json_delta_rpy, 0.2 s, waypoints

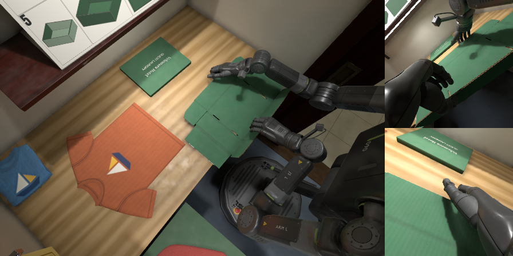R 583 -127 6, 0 31 -95, 100 0 0, 0, tips 64 96 79, 23 81 105, 5 84 111, -14 78 106, -32 69 91. L 316 -22 79, 35 -2 -94, -93 10 -35, 26, tips 15 -27 124, 21 -67 125, 4 -68 125, -13 -68 122, -27 -70 109. Base. Camera 368 413 857, 19 -31 -93, -76 -64 6

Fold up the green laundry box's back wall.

{"right": {"position": {"x": -2.8, "y": 0.2, "z": 0.2}, "rotation": {"roll": 0.0, "pitch": -0.1, "yaw": 0.5}, "thumb": {"thumb_x": 0.1, "thumb_y": -0.1, "thumb_z": 0.0}, "index": {"index_x": 0.0, "index_y": 0.2, "index_z": -0.2}, "middle": {"middle_x": 0.0, "middle_y": 0.1, "middle_z": -0.1}, "ring": {"ring_x": 0.0, "ring_y": 0.7, "ring_z": 0.3}, "little": {"little_x": 0.4, "little_y": -0.8, "little_z": -0.1}}, "left": {"position": {"x": 10.7, "y": -1.9, "z": 26.6}, "grip": 0.18, "thumb": {"thumb_x": -0.3, "thumb_y": -4.8, "thumb_z": 1.0}, "index": {"index_x": 0.0, "index_y": 4.6, "index_z": 0.4}, "middle": {"middle_x": 0.0, "middle_y": 6.1, "middle_z": 0.5}, "ring": {"ring_x": 0.0, "ring_y": 5.0, "ring_z": 0.0}, "little": {"little_x": 0.0, "little_y": 5.0, "little_z": 0.0}}, "base": {"forward": 0.2, "left": 0.9, "turn_left": 0.0}}
